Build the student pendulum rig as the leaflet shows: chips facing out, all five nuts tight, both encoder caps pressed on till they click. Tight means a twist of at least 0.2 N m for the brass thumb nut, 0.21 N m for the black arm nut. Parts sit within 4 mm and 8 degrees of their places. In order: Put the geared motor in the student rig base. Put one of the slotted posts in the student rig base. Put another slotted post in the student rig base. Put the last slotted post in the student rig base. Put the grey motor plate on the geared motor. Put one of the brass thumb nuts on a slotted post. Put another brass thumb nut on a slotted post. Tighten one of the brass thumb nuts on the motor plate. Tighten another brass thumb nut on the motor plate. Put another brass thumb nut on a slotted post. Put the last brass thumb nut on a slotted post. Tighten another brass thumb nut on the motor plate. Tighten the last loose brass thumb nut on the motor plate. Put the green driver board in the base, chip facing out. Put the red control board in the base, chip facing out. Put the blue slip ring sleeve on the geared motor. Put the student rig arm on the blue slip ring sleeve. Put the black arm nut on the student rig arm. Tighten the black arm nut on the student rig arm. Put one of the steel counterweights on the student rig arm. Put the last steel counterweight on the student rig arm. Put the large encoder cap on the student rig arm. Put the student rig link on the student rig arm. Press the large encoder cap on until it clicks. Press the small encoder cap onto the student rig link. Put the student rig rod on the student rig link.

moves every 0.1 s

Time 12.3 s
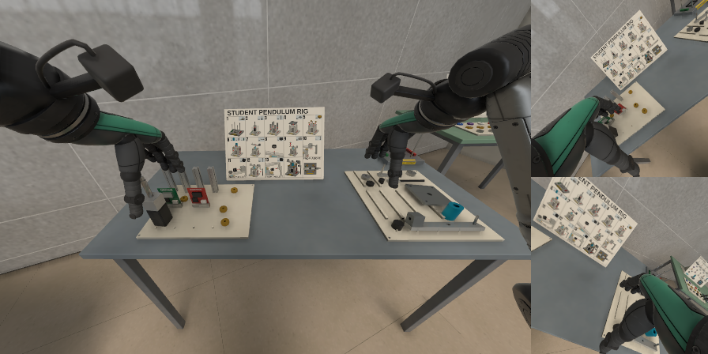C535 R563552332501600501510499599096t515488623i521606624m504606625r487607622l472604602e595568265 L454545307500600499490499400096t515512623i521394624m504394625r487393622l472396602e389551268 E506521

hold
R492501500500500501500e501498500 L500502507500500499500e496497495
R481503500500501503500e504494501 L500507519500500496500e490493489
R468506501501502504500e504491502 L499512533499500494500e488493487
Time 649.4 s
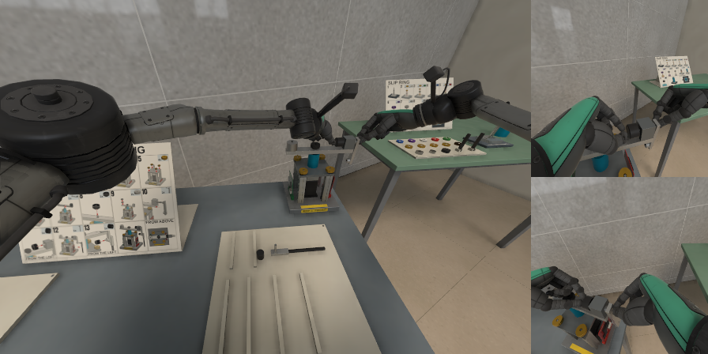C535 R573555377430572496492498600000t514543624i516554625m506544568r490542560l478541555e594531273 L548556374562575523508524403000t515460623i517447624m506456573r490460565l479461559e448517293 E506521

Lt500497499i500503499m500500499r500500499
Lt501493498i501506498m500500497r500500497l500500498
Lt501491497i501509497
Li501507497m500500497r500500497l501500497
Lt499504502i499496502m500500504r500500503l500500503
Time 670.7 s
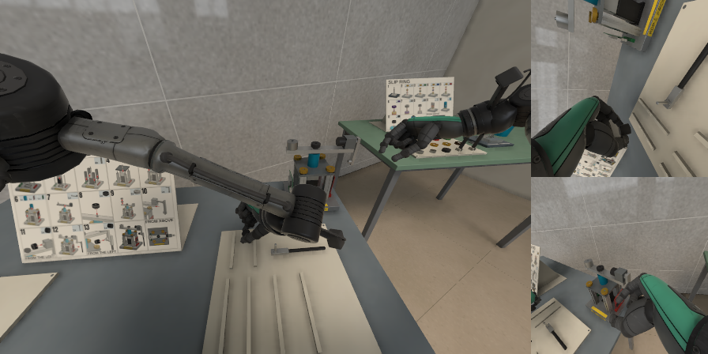C535 R578554349434573482465491593014t515527624i516567625m506544572r490541562l478539558e601559263 L484587315442581496500496400005t515467624i516438625m507456565r490459558l478459553e437511291 E506521

R487507480505481500500m500500502r500500502 L476479503498505483500e438490482
R487507480504481500500r500500502l501500501 L475480503498505483500
R487507480504481500500r500500502 L475480503498504483500
R487507480505481500500 L475480503498504483500
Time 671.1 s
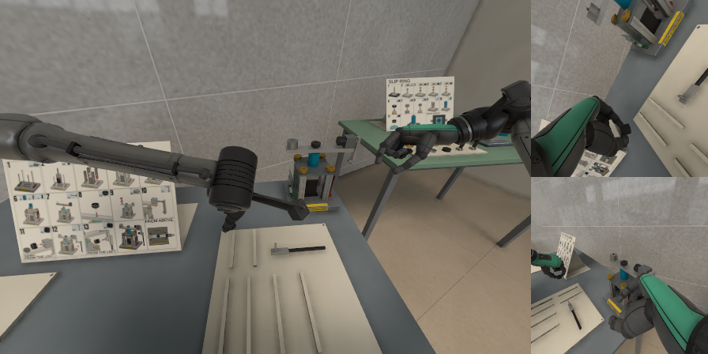C535 R573557340441575470441485579016t515525624i515568626m506544574r490541565l479539560e600561263 L475579316464593497492494400005t515467624i516438625m507456565r490459558l478459553e411509282 E506521

R487507480505481500500 L476480503499505483500
R487507479504482500500e497503500 L476480503499505483500
R487508479504482500500e502500497 L475480503498504483500
R487507479505481500500e506497495 L475481503498504483500t501493498
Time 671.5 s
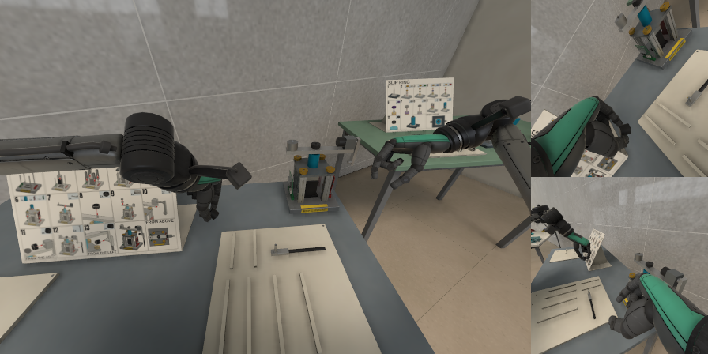C535 R568561331451578461422480559016t515525624i515568626m506544574r490541566l479539560e599563263 L466571318488599497484495401005t515467624i516438625m507456565r490459558l478459553e389517266 E506521

R487508480504481500500e508496496 L475482503498505483500
R487507480504482500500e507495496 L475481503498505483500
R486507480504482500500e506495496 L475481504498504483500
R486507479505481500500e506493497 L476483503499504484500
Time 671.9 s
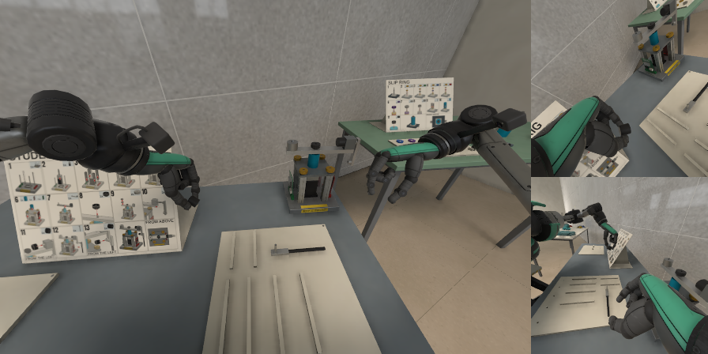C535 R562564322463581455409477534016t515525624i515568626m506544574r490541566l479539560e602561261 L456563319513599494476497403005t515467624i516438625m507456565r490459558l478459553e377527249 E506521

R487508480505481500500e506494498 L481487502499504487500
R487507482505482500500e505492499 L486489502499503490500
R487507484504482500500e503491501 L492494502499501494500
R487507485504482500500e500490504 L497497501500500498500
